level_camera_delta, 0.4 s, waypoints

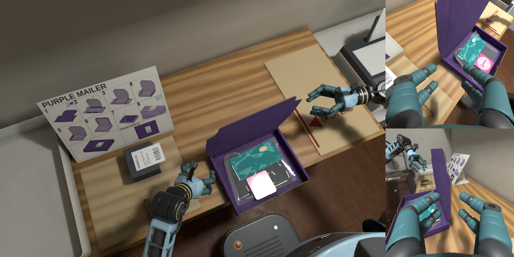R 420 804 420, -97 22 -8, -7 2 100, 34, tips 19 -25 131, 19 25 131, -19 25 131, -19 -25 131. L 24 831 177, 40 75 53, 88 -14 -46, 47, tips 19 31 131, 19 -32 131, -19 -31 131, -19 31 131. Base. Camera 1030, 0 93 38, 100 0 0

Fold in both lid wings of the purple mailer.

R500500500500500500500m500500500r500500500 L487477551559527470487t500494500i500506500m500506500r500494500 B500500500
